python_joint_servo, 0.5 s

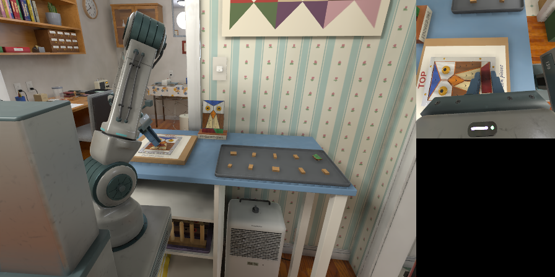R joints 36 25 63 124 124 -76 147, 437 -13 69, 2 -58 -81, -100 -3 -1, 23. Torso joints 431. Base. Camera -405 -286 421, 93 6 -36, 7 -100 0
arm.servo_j([0.622, 0.435, 1.102, 2.164, 2.170, -1.332, 2.572])
arm.gripper.move(0.023)
torso.move(0.431)
base.move(0.000, 0.000, 0.000)

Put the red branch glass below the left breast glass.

arm.servo_j([0.497, 0.532, 1.046, 2.101, 2.191, -1.401, 2.704])
arm.gripper.move(0.017)
torso.move(0.430)
